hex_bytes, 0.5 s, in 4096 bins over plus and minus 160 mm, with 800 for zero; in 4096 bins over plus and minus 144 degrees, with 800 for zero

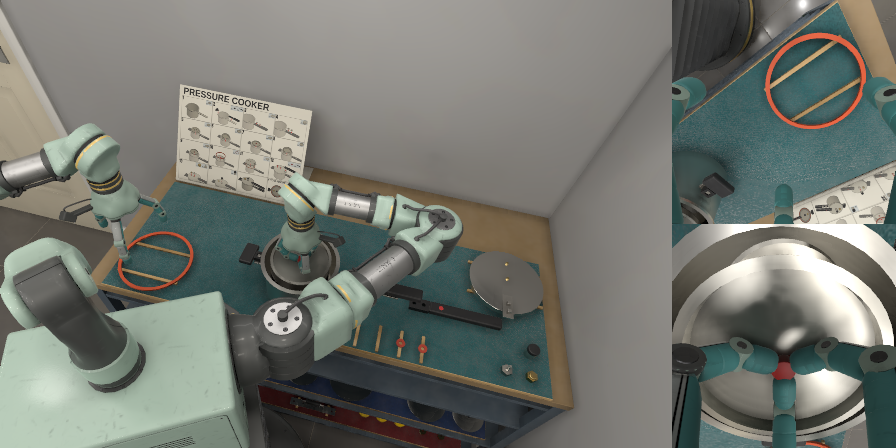R -28 844 587, 0 100 0, -70 0 -71, 11, tips 0 -14 131, 11 7 132, -12 7 131. L -409 749 582, 0 100 0, -95 0 32, 130, tips 0 73 147, 63 -36 147, -63 -37 147. Base. Camera 976, 5 76 64, 100 -7 0

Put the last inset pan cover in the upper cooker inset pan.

7FA808833800800800EAA80080080080080080080080080080080080080080080014F800800800800800800800800800800800800
